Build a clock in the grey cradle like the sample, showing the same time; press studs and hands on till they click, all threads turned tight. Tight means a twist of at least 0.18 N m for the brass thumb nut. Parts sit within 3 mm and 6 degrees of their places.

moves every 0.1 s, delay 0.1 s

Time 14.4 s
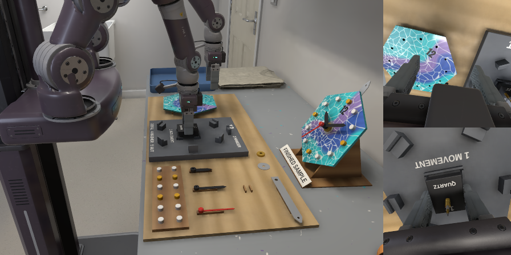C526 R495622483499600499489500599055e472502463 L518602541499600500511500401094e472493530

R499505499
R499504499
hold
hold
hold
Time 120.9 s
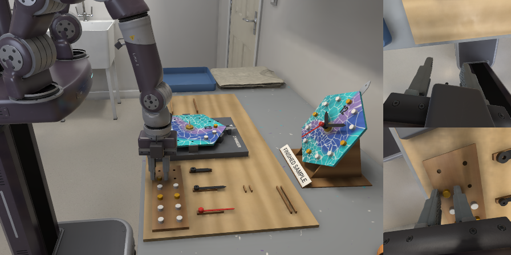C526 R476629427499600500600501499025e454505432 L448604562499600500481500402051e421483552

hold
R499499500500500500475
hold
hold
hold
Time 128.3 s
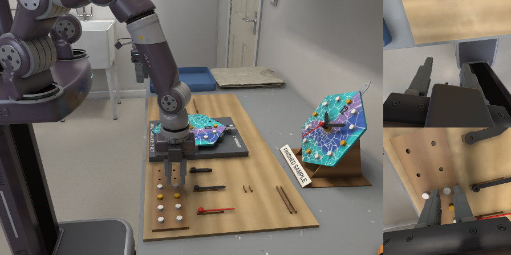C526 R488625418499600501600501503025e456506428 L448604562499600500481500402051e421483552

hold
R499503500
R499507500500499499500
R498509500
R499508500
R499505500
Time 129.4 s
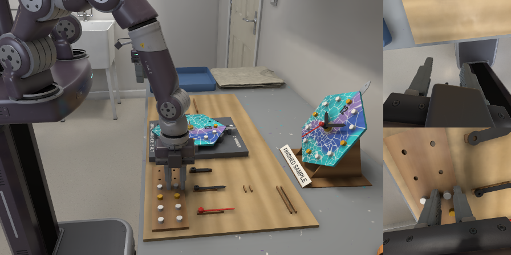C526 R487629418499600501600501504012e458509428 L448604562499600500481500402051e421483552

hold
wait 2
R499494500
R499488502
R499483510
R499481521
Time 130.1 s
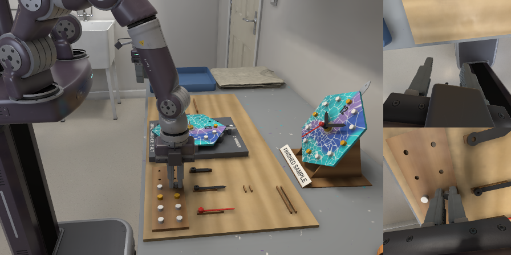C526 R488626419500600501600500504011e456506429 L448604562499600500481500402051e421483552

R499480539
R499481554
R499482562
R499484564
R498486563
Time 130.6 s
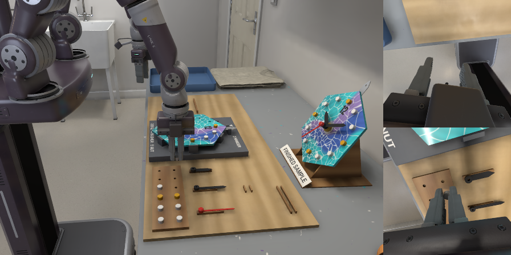C526 R488616443500600499600500504011e452498446 L448604562499600500481500402051e421483552

R499490557
R499498541
R500506523
R499508509
R499506503501500500500
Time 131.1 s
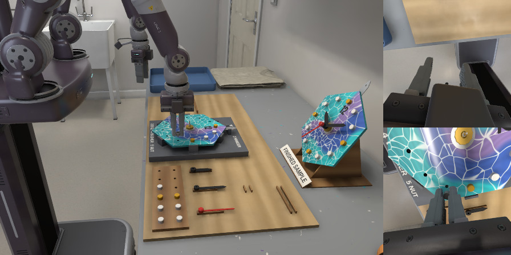C526 R488615464499600500600501504011e452498457 L448604562499600500481500402051e421483552

R499503500
hold
hold
hold
R499502500
R499504499
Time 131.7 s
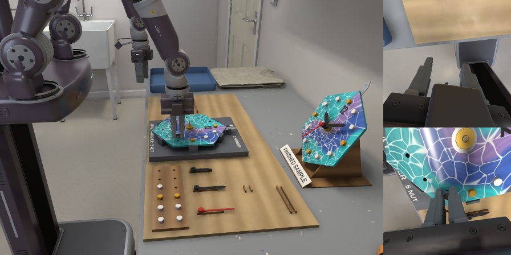C526 R488617464499600500600501504011e453499457 L448604562499600500481500402051e421483552

R499506499
R500506499
R499504500
R499501500
hold
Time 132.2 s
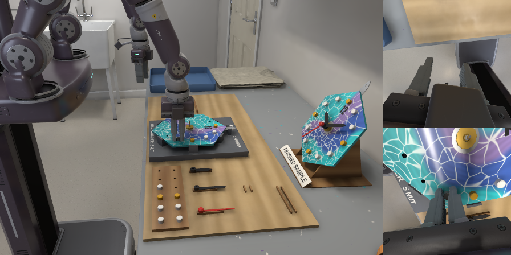C526 R488619464499600500600501504011e454501457 L448604562499600500481500402051e421483552

hold
R499502500
R499504500
R499506500
R499508500
R499510500
R499511500
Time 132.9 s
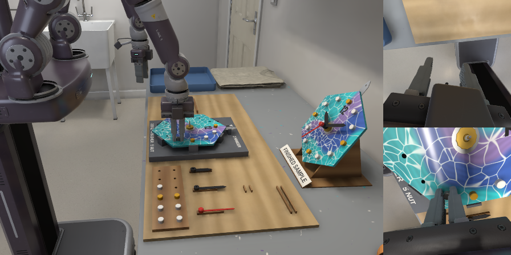C526 R488619464499600500600501504011e454501457 L448604562499600500481500402051e421483552

hold
hold
R499506500
R499504500
R499501500
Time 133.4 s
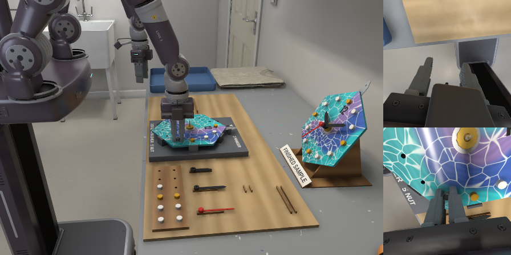C526 R488620464499600500600501504012e454502457 L448604562499600500481500402051e421483552

R499499500501500500510
hold
R499498500500500500500
hold
hold
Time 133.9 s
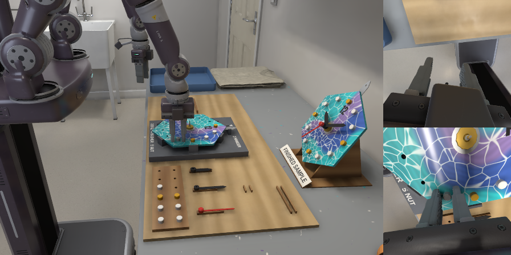C526 R488620464499600501600501504022e454501457 L448604562499600500481500402051e421483552

hold
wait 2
R499496500
R499492499500500500503
R499489497
R498488493
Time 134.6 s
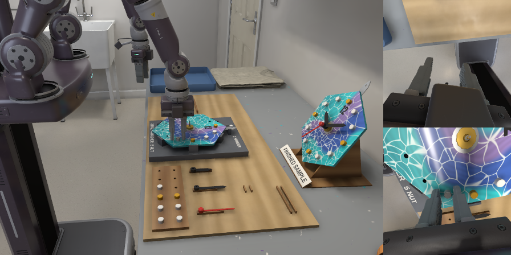C526 R488616463499600501600501504025e453499457 L448604562499600500481500402051e421483552

R495491478
R491497460500499500500
R488503448
R487508443500499500500
R487510442499499500500
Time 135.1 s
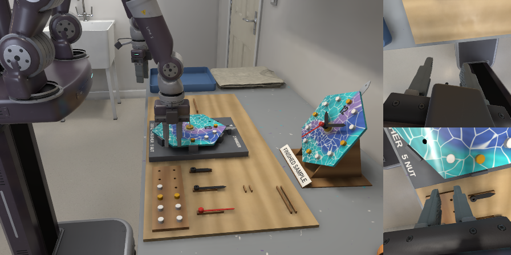C526 R483616444499600502600501505025e451497444 L448604562499600500481500402051e421483552

R486511443499498500500
R487511446
R488511451499499500500
R492512465
R495512481
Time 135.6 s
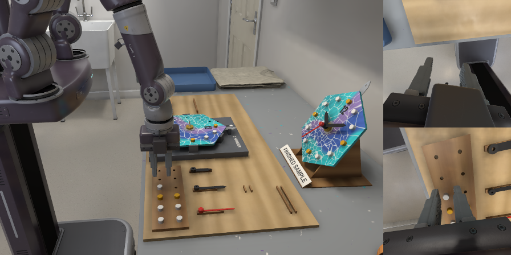C526 R477623419499600502600501508025e451501428 L448604562499600500481500402051e421483552

R498507493
hold
R499500500
hold
hold
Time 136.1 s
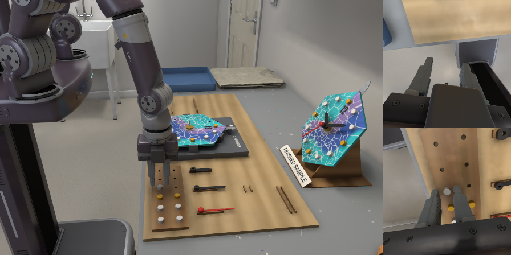C526 R477625417499600501600501508025e452503426 L448604562499600500481500402051e421483552

R499503500
R499506500
R499509500
R499508500
R499505500
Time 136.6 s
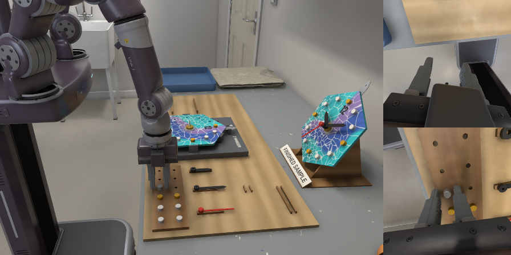C526 R477629417499600501600501508025e453506426 L448604562499600500481500402051e421483552

hold
hold
R499499500500500499475
hold
R499499500500500500500
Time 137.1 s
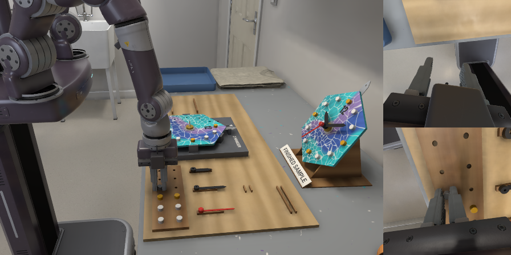C526 R477629417500600501600500508012e453506426 L448604562499600500481500402051e421483552

hold
hold
hold
R499494500
R499489501
R499485506
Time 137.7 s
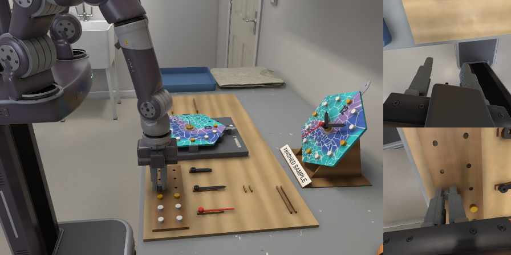C526 R477626417500600501600500508012e452504426 L448604562499600500481500402051e421483552

R499483515
R500482533
R501483550
R502485560
R501486562
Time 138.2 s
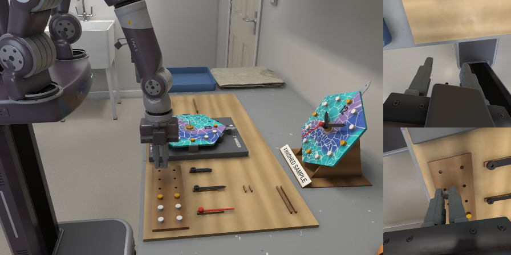C526 R478618436499600500600501508012e450497440 L448604562499600500481500402051e421483552

R501486562
R500487562
R501490559
R501493553
R500501537
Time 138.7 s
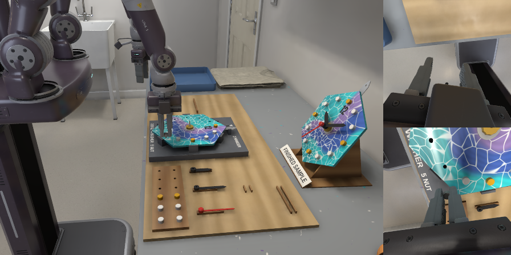C526 R479613466499600499600501508012e447494458 L448604562499600500481500402051e421483552

R500507520
R500508507
R500506501
R499503500
hold
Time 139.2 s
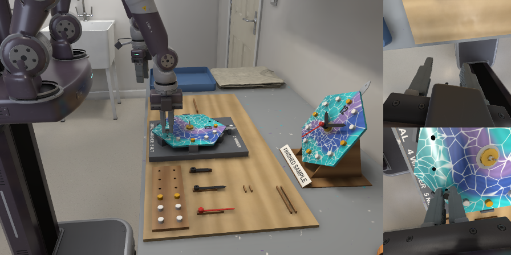C526 R479616471499600500600501508012e448497462 L448604562499600500481500402051e421483552

hold
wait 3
R500499499
R500499498
hold
hold
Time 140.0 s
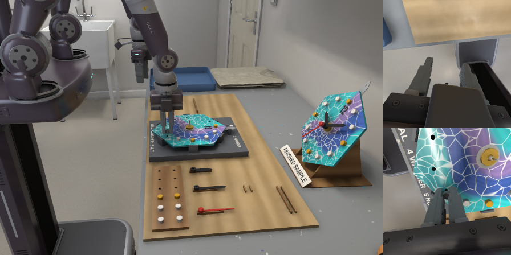C526 R479616471499600500600501508012e448497461 L448604562499600500481500402051e421483552

hold
R498501500
R498503500
R499504500
R499505500
R499505500
R499504500
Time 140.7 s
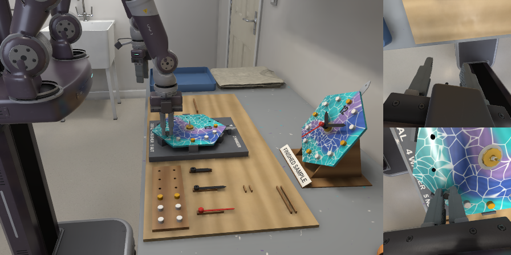C526 R479619471499600500600501508012e450498462 L448604562499600500481500402051e421483552

hold
hold
R499502499
R499504499
R499506499
R499509499
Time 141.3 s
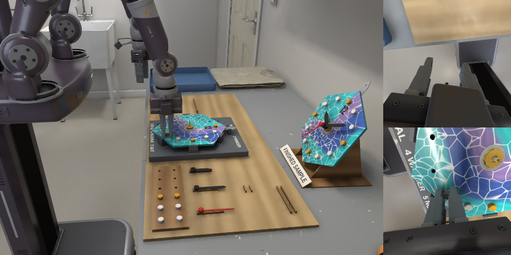C526 R479619471500600500600500508012e450499462 L448604562499600500481500402051e421483552

R499510499
R499512499
hold
hold
R499509499
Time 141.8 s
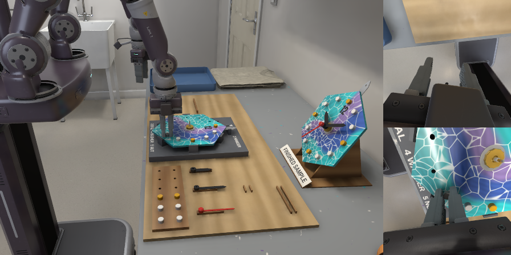C526 R479619471500600500600500508012e450499462 L448604562499600500481500402051e422483552

R499506499
R499504499
R499501499500500501510
hold
hold
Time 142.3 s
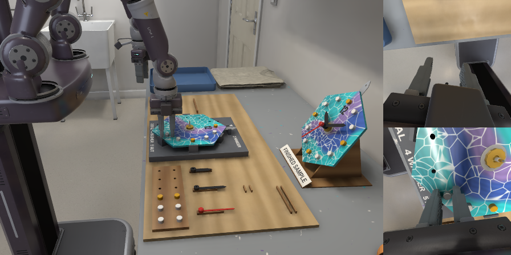C526 R479620471498600500600502508022e450499462 L448604562499600500481500402051e421483552

hold
R499496500
R500492499500500499503
R500488497
R500487491
R503491474
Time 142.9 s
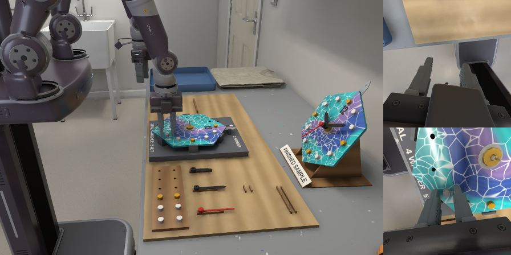C526 R479616470499600500600501508025e448496461 L448604562499600500481500402051e421483552

R506496457
R508502445
R509505440500499500500
R508507438
R508508439
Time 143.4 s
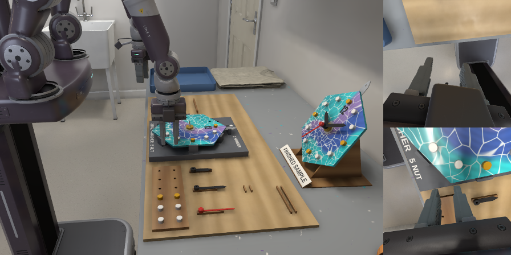C526 R483616446499600502600501508025e451497444 L448604562499600500481500402051e421483552

R508509439
R509508439498499500500
R509508442
R508509448
R505511463
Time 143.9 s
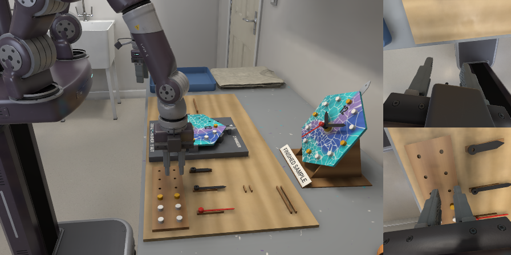C526 R487621416499600502600501509025e454504426 L448604562499600500481500402051e421483552

R502512479
R500508492
R500502498499500499500
hold
hold
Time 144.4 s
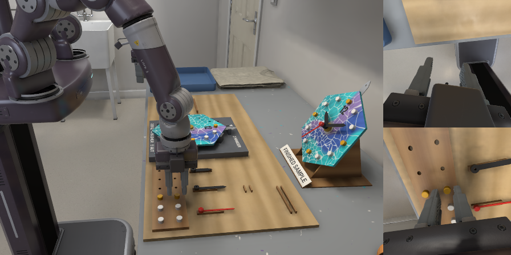C526 R489625408500600501600500509025e455507422 L448604562499600500481500402051e421483552

hold
hold
hold
R499499501
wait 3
R499503500
R499507500
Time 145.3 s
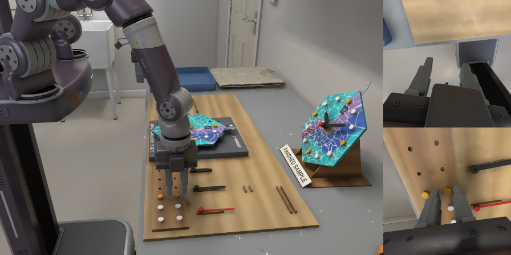C526 R489625408500600500600500509025e456508422 L448604562499600500481500402051e421483552

R499509500
R500508500
R500505500
hold
hold
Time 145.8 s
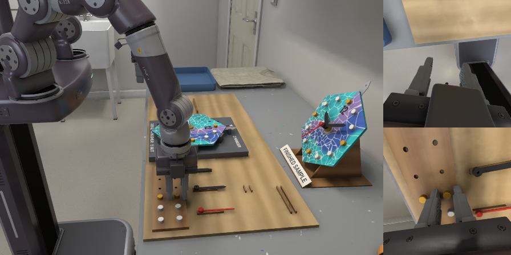C526 R489629408500600501600500509025e457511422 L448604562499600500481500402051e421483552

R499498501500500500475
hold
R499499500
hold
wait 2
R499494501
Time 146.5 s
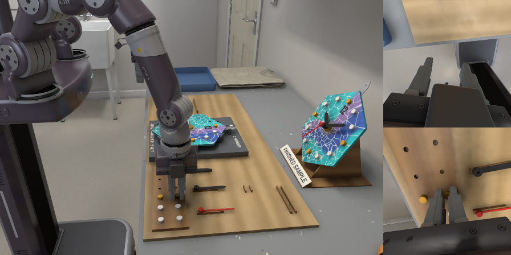C526 R489629408499600501600501509012e457511422 L448604562499600500481500402051e421483552

R499489502
R497484509
R495482520
R492483539
R489486555
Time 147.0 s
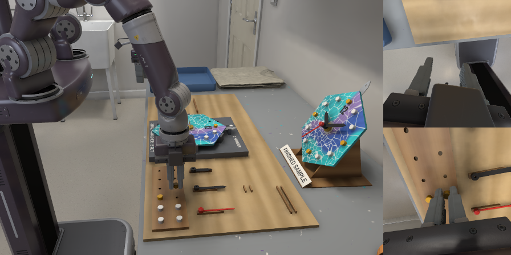C526 R487621419500600500600500509012e454503428 L448604562499600500481500402051e421483552

R487487564
R486487566
R486488566
R486488565
R486489565
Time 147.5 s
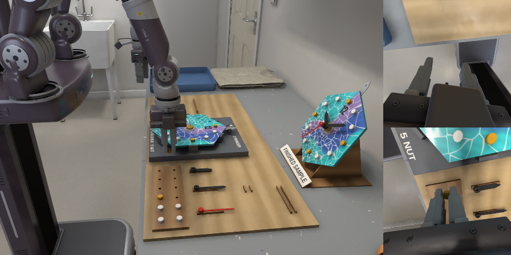C526 R481615449500600499600500509012e449495449 L448604562499600500481500402051e421483552

R486490565
R487493564
R488497559502500501500
R491503542
R494509524
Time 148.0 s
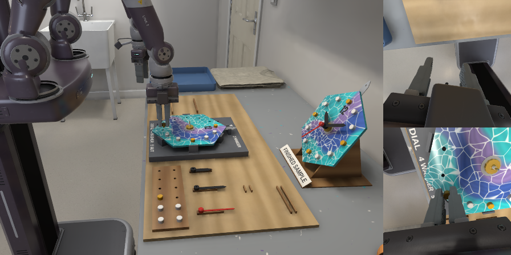C526 R475613479499600499600501509012e445494466 L448604562499600500481500402051e421483552

R497509509
R499507502
R499503500
hold
hold
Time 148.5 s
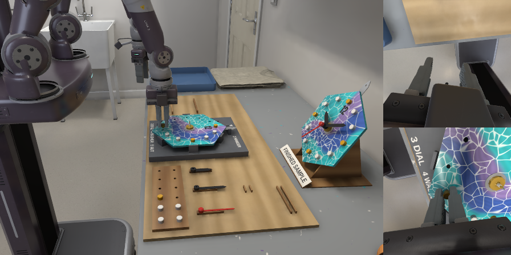C526 R475616482499600500600501509012e446497468 L448604562499600500481500402051e421483552

hold
hold
hold
R500499498
hold
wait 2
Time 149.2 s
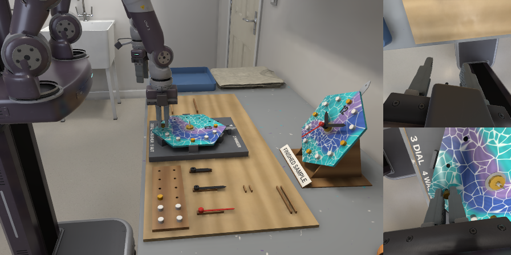C526 R475616481499600500600501509012e446497468 L448604562499600500481500402051e421483552

R499503500
R498507500
R499507499
R499506499
hold
hold
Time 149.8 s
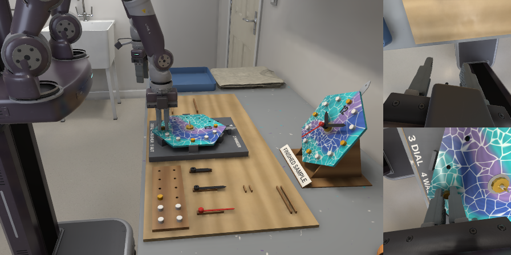C526 R475619481499600500600501509012e447499469 L448604562499600500481500402051e421483552

hold
R499503500
R499504500
R499507500
R499509499
R499511499500500500500
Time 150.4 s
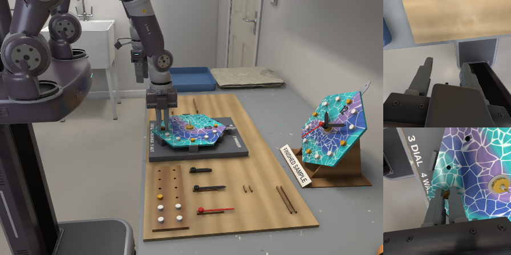C526 R475619481499600500600501509012e447499469 L448604562499600500481500402051e421483552

R499512499
hold
hold
R499509499
R499506499
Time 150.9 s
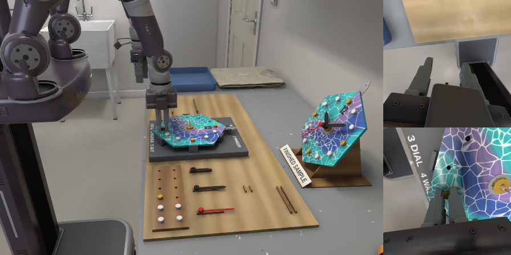C526 R475619481500600500600500509012e447499469 L448604562499600500481500402051e421483552

R499504499
R499502499500500500510
R499501499
hold
R499499500500500500500
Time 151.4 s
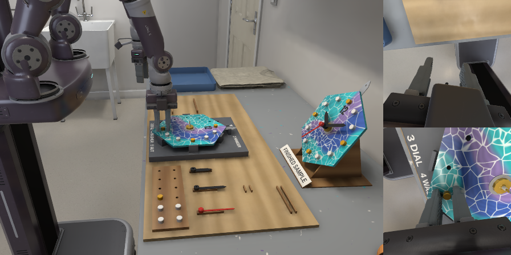C526 R475620481499600500600501509022e447499469 L448604562499600500481500402051e421483552

R499499500
hold
hold
R499495499
R499491498500500500503
R500488495
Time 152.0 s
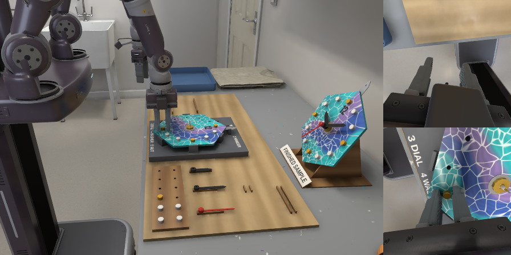C526 R475618481499600500600501509025e447498468 L448604562499600500481500402051e421483552

R502488487
R505491469
R508496450
R510501438
R512503435
